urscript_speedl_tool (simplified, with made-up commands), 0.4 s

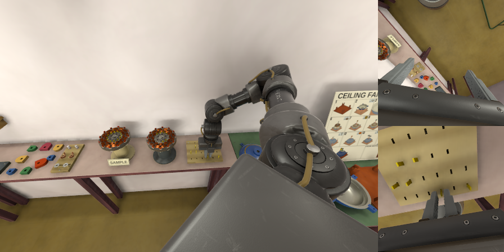R 102 646 463, 0 100 0, 100 0 6, 14. L -554 193 110, 0 100 0, -69 0 -72, 110. Base. Head -46 43. Camera 691, 0 68 73, 100 0 0

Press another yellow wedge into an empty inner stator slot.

right: speedl(in_tool([-0.001, 0.000, 0.000, 0.00, 0.00, 0.00]), a=5)
right: rq_move(255)
left: speedl(in_tool([0.000, 0.000, 0.000, 0.00, 0.00, 0.00]), a=5)
left: rq_move(0)
set_base([0.000, 0.000, 0.000])
set_head([0.00, 0.00])
